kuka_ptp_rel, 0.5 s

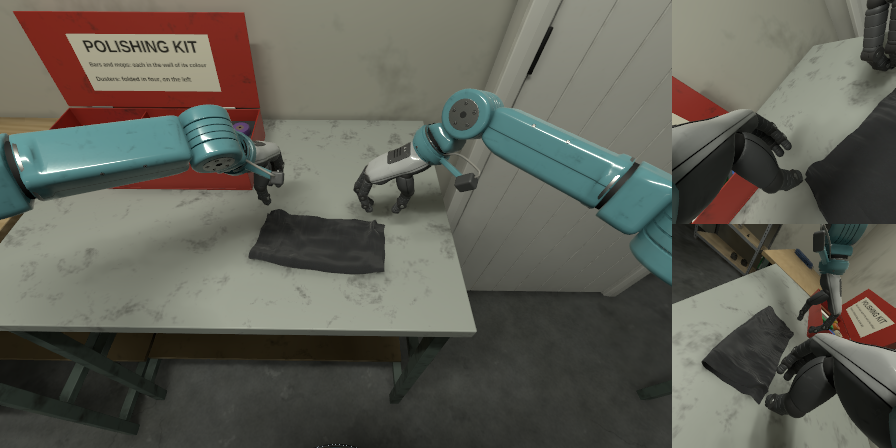R joints 73 28 -72 73 93 -62 -44, 553 -88 891, 0 0 -100, 18 98 0, 34, tips 15 23 124, 21 71 125, 4 71 125. L joints 85 33 -95 90 47 -56 60, 594 126 892, 1 0 -100, -98 20 -1, 33, tips 15 -23 125, 21 -71 125, 4 -71 125. Torso joints 303. Base. Head 0 52. Camera 145 0 1352, 62 0 -78, 0 -100 0

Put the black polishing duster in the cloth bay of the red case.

R: PTP_REL {A1 0.51, A2 0.63, A3 0.25, A4 1.47, A5 -0.40, A6 -0.30, A7 1.45}
R: GRIP(33.7)
L: PTP_REL {A1 0.68, A2 0.35, A3 0.49, A4 0.64, A5 0.94, A6 -0.50, A7 -0.98}
L: GRIP(33.3)
